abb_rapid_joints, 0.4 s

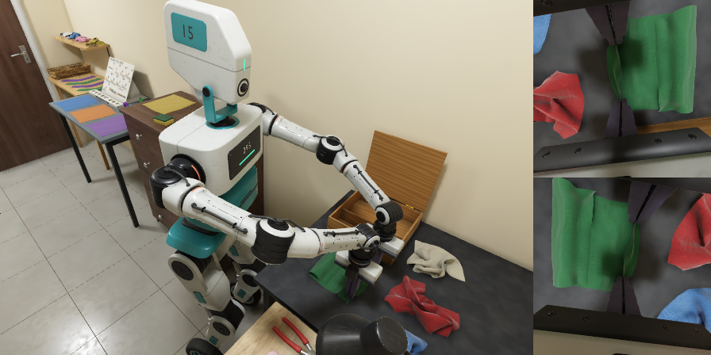R joints 85 9 -111 62 96 -68 -20, 542 -62 13, 0 0 -100, 95 -30 0, 2. L joints 78 3 -98 41 89 -76 -68, 589 68 13, 0 0 -100, -95 30 0, 2. Torso joints 368. Base. Camera 543 -703 883, -35 74 -58, 91 42 0
T_ROB_R: MoveAbsJ [85.4,9.2,-111.5,62.3,96.5,-68.4,-19.7], vmax, fine, tool0;
T_ROB_R: g_MoveTo 2.0;
T_ROB_L: MoveAbsJ [78.4,2.7,-98.4,41.1,89.1,-75.6,-68.0], vmax, fine, tool0;
T_ROB_L: g_MoveTo 2.0;
Set_torso [367.9];
Set_base [0.0,0.0,0.0];

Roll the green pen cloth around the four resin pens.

T_ROB_R: MoveAbsJ [86.8,10.0,-110.8,64.6,96.8,-69.8,-18.6], vmax, fine, tool0;
T_ROB_R: g_MoveTo 3.2;
T_ROB_L: MoveAbsJ [79.9,5.4,-97.9,46.5,88.9,-77.2,-65.4], vmax, fine, tool0;
T_ROB_L: g_MoveTo 3.0;
Set_base [0.0,-0.1,0.0];
